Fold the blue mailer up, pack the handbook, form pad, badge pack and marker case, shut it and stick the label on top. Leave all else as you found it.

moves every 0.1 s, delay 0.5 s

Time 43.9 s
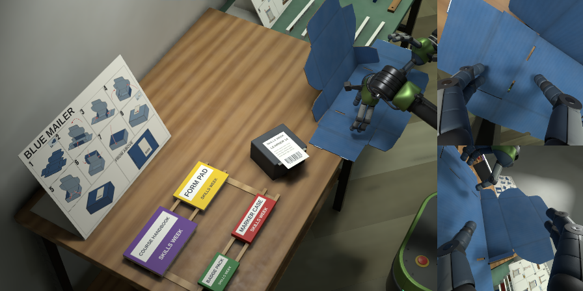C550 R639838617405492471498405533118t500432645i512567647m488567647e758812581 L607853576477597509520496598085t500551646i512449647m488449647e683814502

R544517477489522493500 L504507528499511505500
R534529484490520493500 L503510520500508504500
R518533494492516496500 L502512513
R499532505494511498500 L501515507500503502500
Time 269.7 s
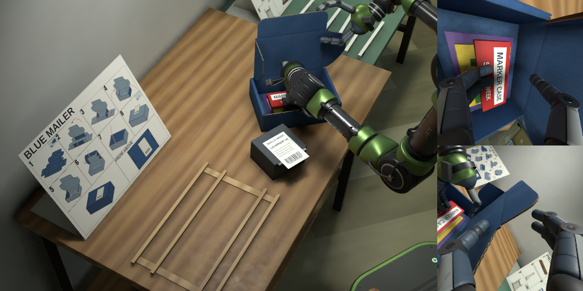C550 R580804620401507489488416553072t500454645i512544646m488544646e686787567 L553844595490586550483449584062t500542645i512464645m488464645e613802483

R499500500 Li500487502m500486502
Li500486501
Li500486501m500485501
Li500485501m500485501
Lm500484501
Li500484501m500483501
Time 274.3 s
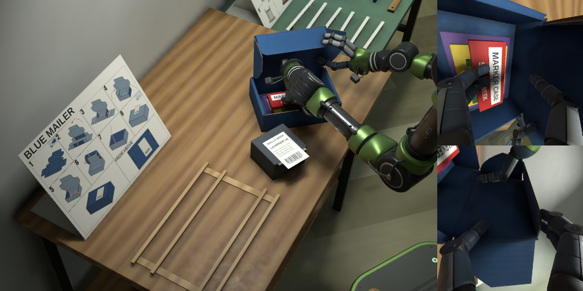C550 R581822611405491531503402479081t500455646i512553646m488555646e702801538 L553843596490585551484448584067t500542645i512458646m488459646e613802484

R500465501501486494500
R500468503491487493500i500497499m500496499 L503513497
R499474506483489493500i500499499m500509501
R498480507478491493500i500502500m500514502
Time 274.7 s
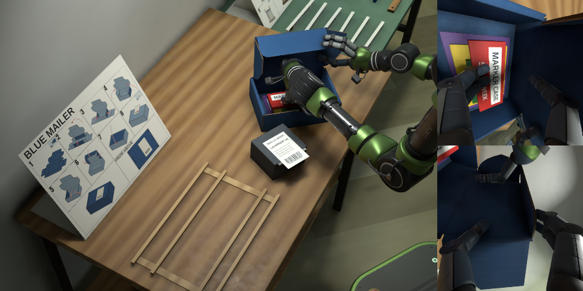C550 R582820610404486523505407463070t500455645i512542647m488542646e703801538 L553843596490585551484448584067t500542645i512458647m488458647e613802484

R499485508476492493500i500504500m500514501
R501487509476492493500i500506501m500508501 Li500481499
R515491509479493494500i500507501m500504500
R531494509483494495500i500506500 Lm500479499
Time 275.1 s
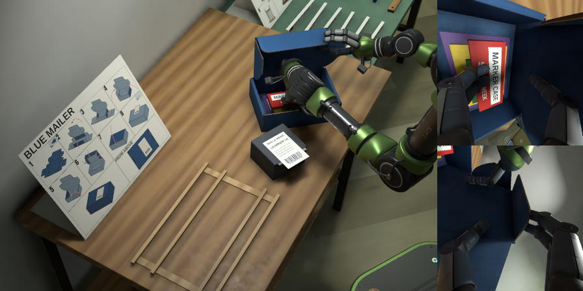C550 R582811609401490510505408461060t500455645i512535646m488529645e702801540 L553843596490586551484448584067t500542645i512458647m488458647e613802484

R547502511486494496500i500504500
R556510514487493496500
R556521520485491496500 Li500482499
R551530525483489495500
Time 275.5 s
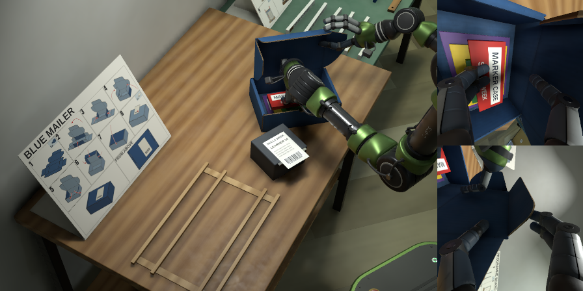C550 R582805612400499501500401487069t500455645i512539646m488543647e697798548 L553843596490586551484448584067t500542645i512458647m488458647e613802484

R539534531481487495500
R526534535479487495500
R511529537480487495500 Lm500480499
R501524535482489495500
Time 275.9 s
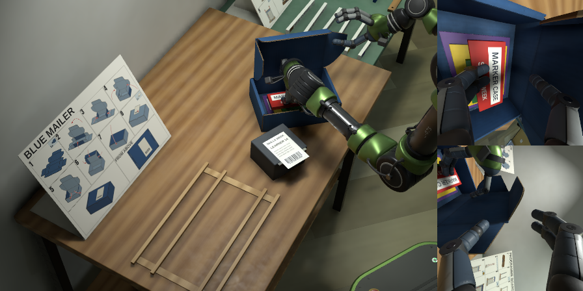C550 R593806615400503496497400501072t500455645i512544647m488544647e700798550 L553843596490586551484448584067t500542645i512458647m488458647e613802484

R496515524488492496500
R496508513 Li500483500
hold
hold
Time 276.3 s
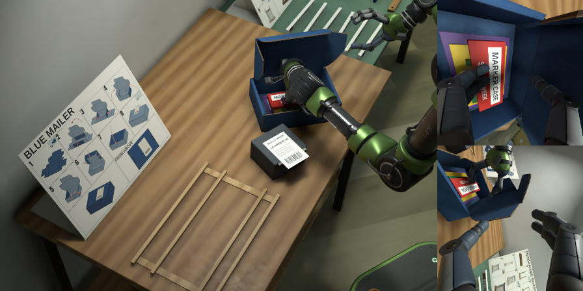C550 R608817624402506481490403523072t500455645i512544647m488544647e699792565 L553843596490586551484448584068t500542645i512458647m488458647e613802484

hold
Lm500481499
Li500484500
hold
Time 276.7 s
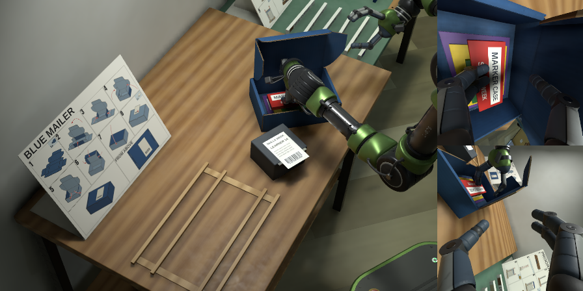C550 R607821632404506472485407534072t500455645i512544647m488544647e694783578 L553843596490586550484449584068t500542645i512457647m488457647e613802484

hold
R499501499
hold
hold
Li500485500
Lm500482499
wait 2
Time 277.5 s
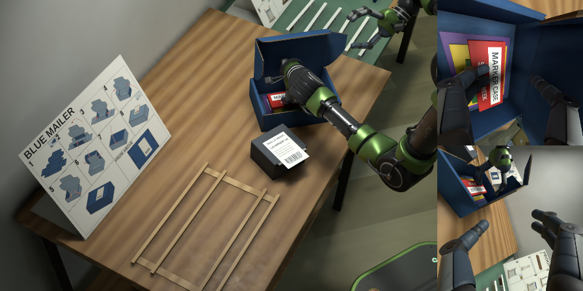C550 R607822632404506472484407534072t500455645i512544647m488544647e694783578 L553843596490586551484448584068t500542645i512458647m488458647e613802484

R492501497t500505500i500495500m500495500
R485502495
R477503493t500505500i500495500m500495500
R473504491t500505500i500495500m500495500 Li500485500m500482500
R471504490500501500500t500505500i500495500m500495500
R472505487500502500500t500503500i500498500m500498500
R482504482502507501500t500510498i500492499m500492499
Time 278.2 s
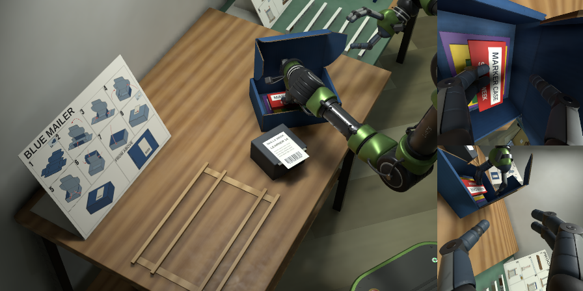C550 R607822632404506472484407534068t500457645i512542647m488542647e694783578 L553843596490586551484448584067t500542645i512458646m488458646e613802484

R493502476504512503500t500504500i500497500m500497500
R503501471505518505500t500510498i500492499m500492499
R506499469506521506500t500496501i500502500m500502500
R505499467506522507500
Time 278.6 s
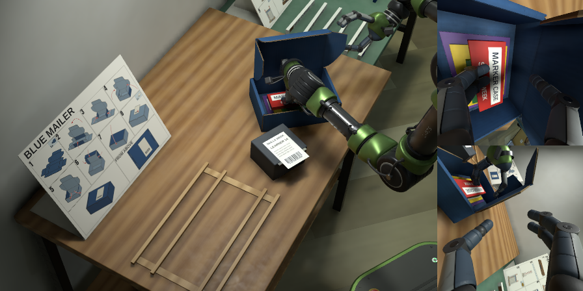C550 R599823629404506472484407534057t500463646i512536647m488537647e690781578 L553843596490586550484449584067t500542645i512458646m488458646e613802484

R501499465507522507500t500492502m500504501 Li500486500
R494499464508522507500t500494501
R488498464509522507500
R480496467512520505500
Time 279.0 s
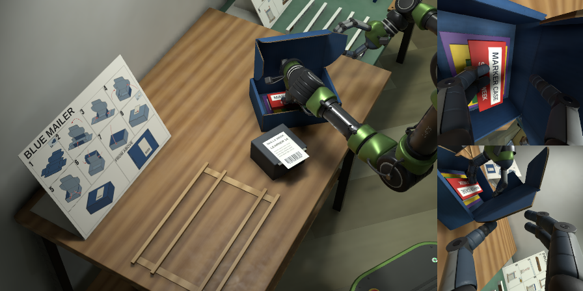C550 R596824622401504487492405532043t500471644i512531646m488531646e695793562 L553843596490586550484449584067t500542645i512458646m488458646e613802484

R474495471515518504500
R468494478518515501500
R465494486520512499500
R463494494521509497500 Li500486501
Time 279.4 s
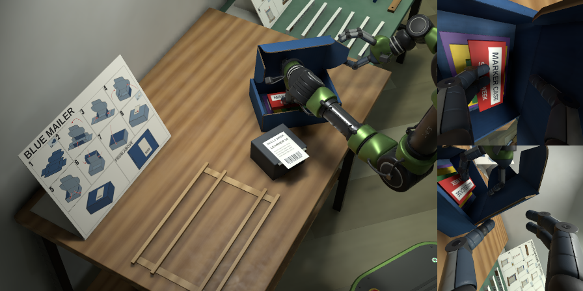C550 R596824614400499508503403525053t500465646i512534646m488535647e703799547 L553843596490586550484449584067t500542645i512458646m488458646e613802484

R463495501522507496500t500501500
R465497508522506495500
R469499512521505495500
R476501513517505495500t500501500
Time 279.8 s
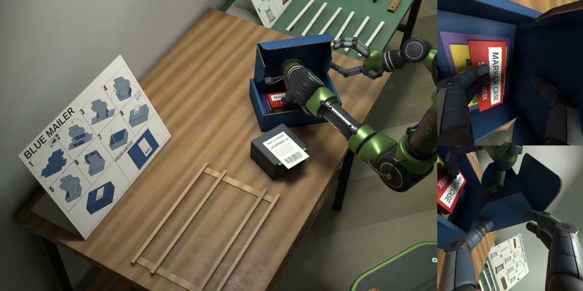C550 R589822606404493526509401508055t500462646i512534646m488535647e708802536 L553843596490586551484449584067t500542645i512458646m488458646e613802484

R483502511513504496500
R489501508t500501500
hold
hold
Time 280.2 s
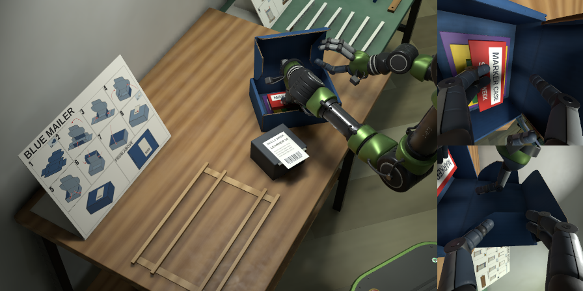C550 R578821607406491532504401485054t500463646i512534646m488535647e703801536 L553843596490586551484448584067t500542645i512458647m488459647e613802484

R499500501501500500500
Li500485500m500481500
hold
R499501501
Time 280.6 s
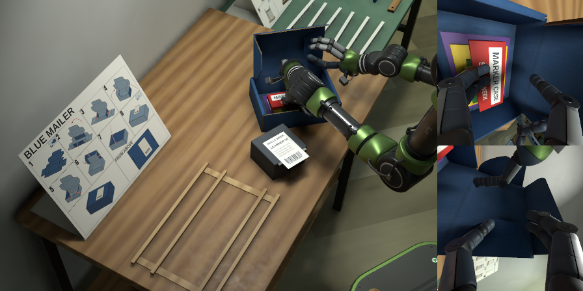C550 R573821610407490534499404471053t500465646i512534646m488535647e697800539 L553843596490586550484449584067t500542645i512459647m488459647e613802484

R499501502
R499501504
Rt500499500
R500500502499500500500
R504499495496499501500
R511498489491497502500
R519499484486496504500
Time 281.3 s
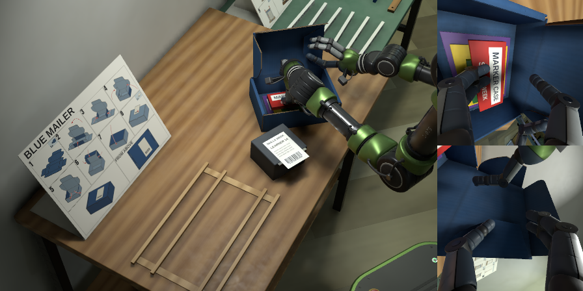C550 R573821610407490534499404470052t500465646i512534646m488535647e696800540 L553843596490586550484449584067t500542645i512458647m488459647e613802484

R526499484482495505500 Li500485500
R531501487480494506500
R533502492479494506500 Lm500480499
R535504499478492506500
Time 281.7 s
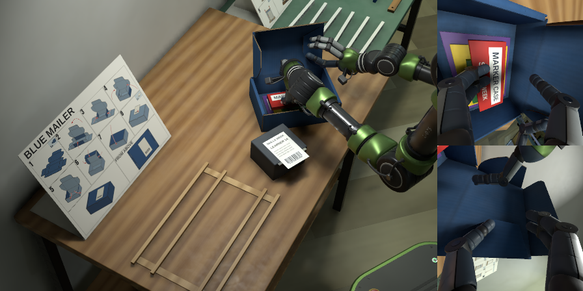C550 R573821611407490534500404471052t500465645i512534646m488535647e696800540 L553843596490586550484449584067t500542645i512458647m488459647e613802484

R537504505479491505500
R540502508483491504500
R545499508488492502500
R548496505
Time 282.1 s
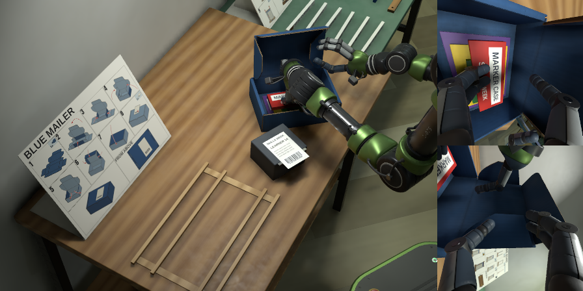C550 R581821606405492531506401491053t500465645i512534646m488535647e705802535 L553843596490586550484449584067t500542645i512458647m488459647e613802484

R549495501
R546495498
R539495498
R526496498
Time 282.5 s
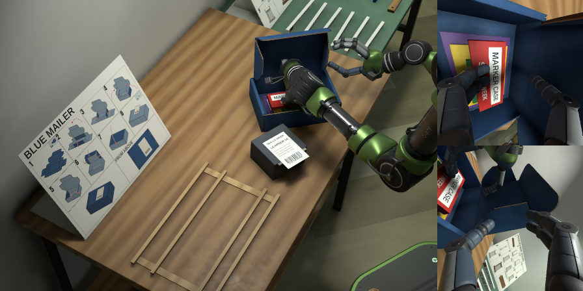C550 R593822607403493525511401513053t500464646i512534646m488535647e710803534 L553843596490586550484449584067t500542645i512458647m488458647e613802484

hold
hold
R501500500
hold
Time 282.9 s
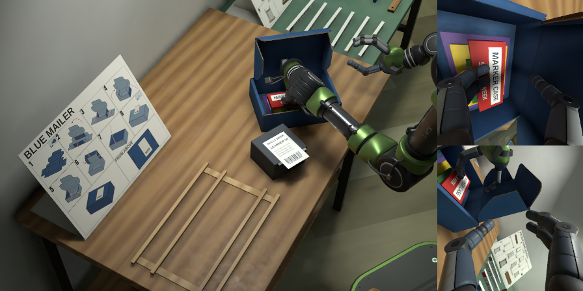C550 R608821607403494522510402517053t500464646i512534646m488535647e716803528 L553843596490586550484449584067t500542645i512458647m488458647e613802484

hold
hold
hold
R497505501490507501500 L502502498t500495500i500501501m500500501
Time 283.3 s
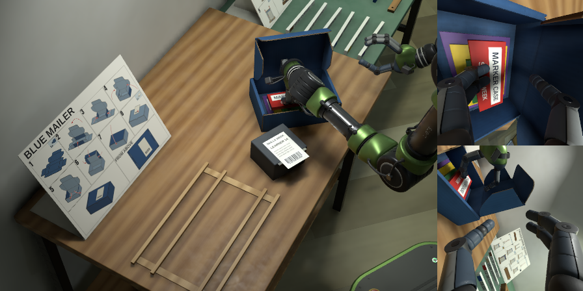C550 R613820606403493522510402517053t500464646i512534646m488535647e718803526 L553843596490586551484449584067t500542645i512458647m488458647e613802484

R496509502480515502500 L502491497i500504500m500504500
R494513503471523502500 L504480493t500495500i500505500m500505500
R495513504466527503500 L509468488t500496500i500505500m500505500
R495514503464529504500 L517461476t500499500i500501500m500501500
R495514503463529504500 L525458467t500494499i500504499m500504499
R495515504462529505500 L529453467500502500500t500498500i500502500m500502500
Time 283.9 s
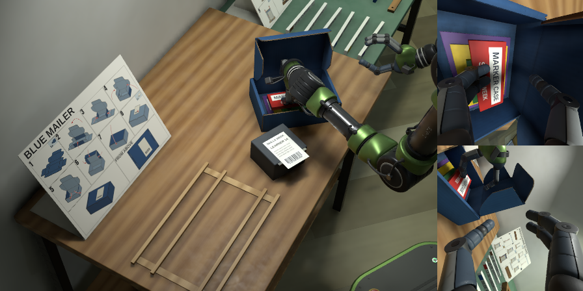C550 R613821607404494527512404524053t500464646i512534646m488535647e718804526 L553843595490586550484449585062t500539645i512460647m488460647e613802484

R494515505462529505500 L529446473499504499500t500494499i500505499m500505499
R493515506462529505500 L526439486499507498500t500502500i500501500m500501500
R493515507462529505500 L522434496498510497500
R493515507462529505500 L520431503498511497500t500503501
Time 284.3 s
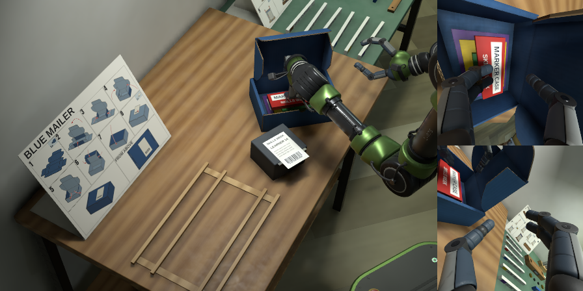C550 R611825609414504551525416548053t500464646i512534646m488535647e720804524 L556835591491586551484448584056t500536645i512463647m488464647e615803481

R493515506462529506500 L519430507498512496500
R493514506462529507500 L517430513498512496500
R493514506462529507500 L513434520497512496500
R493514507461529507500 L505446535497510496500
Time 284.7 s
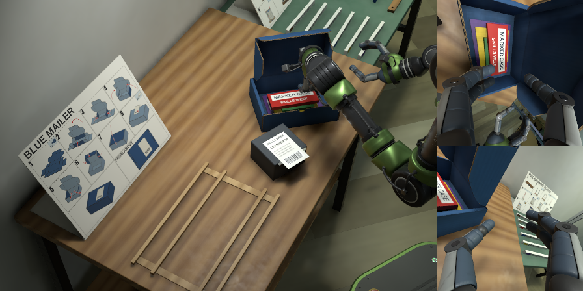C550 R609831612435527571550445567053t500464646i512534646m488535647e718803526 L565816584494586551488449585050t500534645i512467646m488467646e620803475

R492513508461529508500 L497462550497508496500
R491514507461529508500 L491482560497505496500
R491514507462528508500 L489498564498502496500
R490514506462528509500 L489509559498499497500
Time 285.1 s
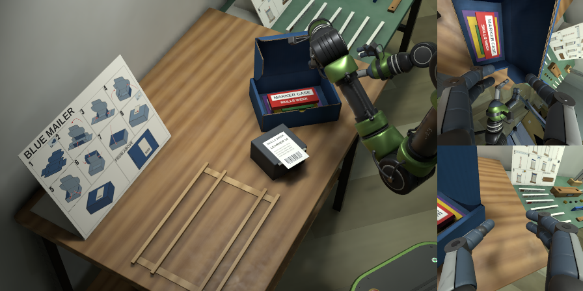C550 R608835614452549573571473565053t500464646i512534646m488535647e714803529 L570797586503587549496451587052t500535646i512466646m488466646e614802482

R490513506462528509500 L490514552
R490512506462528509500 L492516541500497500500
R489512506462528510500 L494516530500497500500
R488512505462528510500 L496518517500497500500
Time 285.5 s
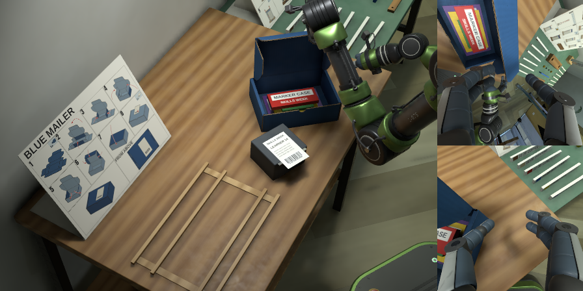C550 R605841617469576557591506541053t500464646i512534646m488535647e705802537 L569786604511589545501454589052t500535646i512466646m488466646e601795504

R487512504462527511500 L498517506500497500500
R486512503462527511500 L500517497501497500500
R484512502465525510500 L502515492501497500500
R479512500475518507500 L503511489
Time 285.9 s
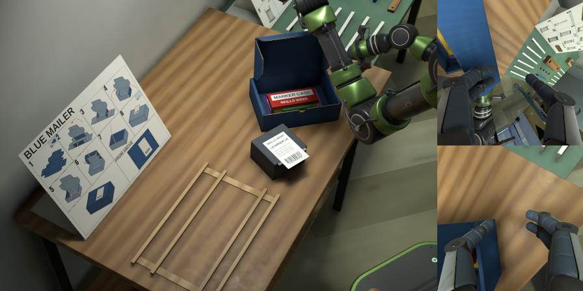C550 R602846618474590534596524511053t500464646i512534646m488535647e699800542 L566790617512589544499456590052t500535646i512466646m488466646e598791511

R474513496 L504507486
R478510493494504502500 L504505483500499500500
R485506490 L504505480m500499501
R492501489 L505506477500499500500
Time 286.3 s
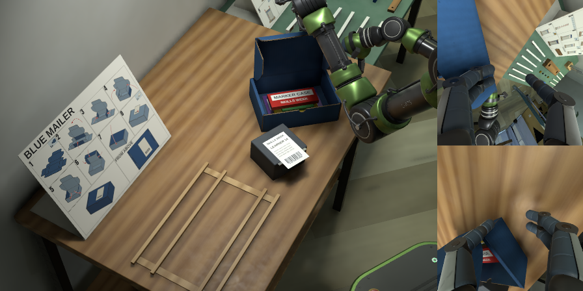C550 R598850619468595504590532472053t500464646i512534646m488535647e694797549 L565795620511589544496456590052t500535646i512466646m488466646e599791512

R496500488 L506507475500499500500i500499501
R497499491 L507510471500498500500i500498501m500499500
L507514468500498500500i500497501
L507518465500497500500i500496501m500498500
